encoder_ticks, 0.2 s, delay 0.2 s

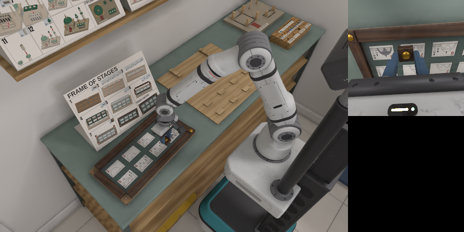R joints -41 25 116 0 40 36, 412 306 105, 0 0 -100, -10 100 0, 31. Torso joints 490. Base. Camera -80 797 1129, 42 -46 -78, -72 -69 2
1580,2328,3364,2044,2502,2455,31,490,0,0,2048

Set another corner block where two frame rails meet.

1446,2421,3194,2043,2573,2595,19,490,0,0,2048
